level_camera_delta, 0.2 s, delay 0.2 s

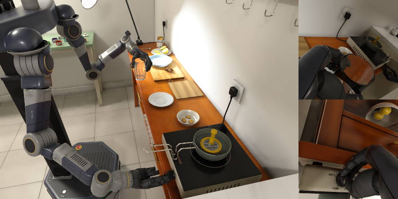R 49 661 414, 96 -28 6, 23 88 42, 0, tips 17 44 121, 23 54 124, 5 57 123, -10 43 56, -22 42 51. L -62 478 977, -13 41 -90, -99 0 15, 61, tips 17 -9 124, 20 -84 125, 4 -85 125, -13 -83 121, -27 -78 109. Base. Camera 688, -1 58 81, 100 2 0

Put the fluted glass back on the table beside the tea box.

R500500500500500500506t498489502i500507501m501505501r501497506l501498507 L500500500500500500485t501461491i499523497m501512498r500505500l500500500 B500500500
